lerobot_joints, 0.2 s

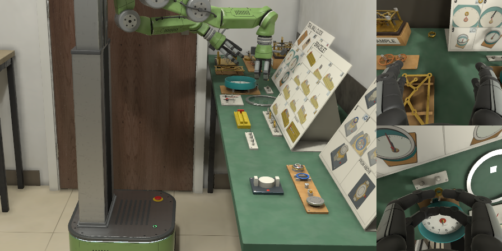R joints -21 22 37 29 34 -107 159, 577 -2 52, 0 0 -100, -25 -97 -1, 11, tips 18 -14 131, 18 13 131, -18 6 130, -18 -6 130. L joints 20 -39 35 96 41 -50 69, 500 268 95, 82 -3 -57, -4 -100 0, 126, tips 18 79 144, 18 -79 144, -18 -79 144, -18 79 144. Torso joints 796. Base. Camera 267 -2130 587, 0 94 -33, 100 0 2
{"right_j1.pos": -21.4, "right_j2.pos": 22.2, "right_j3.pos": 36.7, "right_j4.pos": 29.4, "right_j5.pos": 34.0, "right_j6.pos": -106.5, "right_j7.pos": 159.5, "right_grip.pos": 9, "right_thumb_x.pos": 18.4, "right_thumb_y.pos": -13.7, "right_thumb_z.pos": 131.0, "right_index_x.pos": 18.4, "right_index_y.pos": 13.1, "right_index_z.pos": 131.1, "right_middle_x.pos": -18.4, "right_middle_y.pos": 6.0, "right_middle_z.pos": 129.5, "right_ring_x.pos": -18.4, "right_ring_y.pos": -6.5, "right_ring_z.pos": 129.5, "left_j1.pos": 20.3, "left_j2.pos": -38.8, "left_j3.pos": 35.1, "left_j4.pos": 96.5, "left_j5.pos": 40.7, "left_j6.pos": -50.3, "left_j7.pos": 69.2, "left_grip.pos": 100, "left_thumb_x.pos": 18.4, "left_thumb_y.pos": 79.2, "left_thumb_z.pos": 144.1, "left_index_x.pos": 18.4, "left_index_y.pos": -79.0, "left_index_z.pos": 143.9, "left_middle_x.pos": -18.4, "left_middle_y.pos": -79.1, "left_middle_z.pos": 143.7, "left_ring_x.pos": -18.4, "left_ring_y.pos": 79.2, "left_ring_z.pos": 143.8, "t1.pos": 795.5, "forward.pos": 0.0, "left.pos": 0.0, "turn_left.pos": 0.0}

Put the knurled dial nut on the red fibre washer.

{"right_j1.pos": -22.6, "right_j2.pos": 13.5, "right_j3.pos": 43.9, "right_j4.pos": 34.9, "right_j5.pos": 36.9, "right_j6.pos": -112.3, "right_j7.pos": 149.6, "right_grip.pos": 0, "right_thumb_x.pos": 18.4, "right_thumb_y.pos": -9.2, "right_thumb_z.pos": 128.6, "right_index_x.pos": 18.4, "right_index_y.pos": 6.0, "right_index_z.pos": 127.8, "right_middle_x.pos": -18.4, "right_middle_y.pos": 2.8, "right_middle_z.pos": 128.2, "right_ring_x.pos": -18.4, "right_ring_y.pos": -3.1, "right_ring_z.pos": 128.0, "left_j1.pos": 20.3, "left_j2.pos": -38.7, "left_j3.pos": 35.1, "left_j4.pos": 96.4, "left_j5.pos": 40.6, "left_j6.pos": -50.3, "left_j7.pos": 69.3, "left_grip.pos": 100, "left_thumb_x.pos": 18.4, "left_thumb_y.pos": 78.5, "left_thumb_z.pos": 144.0, "left_index_x.pos": 18.4, "left_index_y.pos": -79.3, "left_index_z.pos": 143.8, "left_middle_x.pos": -18.4, "left_middle_y.pos": -78.6, "left_middle_z.pos": 143.6, "left_ring_x.pos": -18.4, "left_ring_y.pos": 79.0, "left_ring_z.pos": 143.4, "t1.pos": 795.5, "forward.pos": 0.1, "left.pos": 0.1, "turn_left.pos": 0.0}
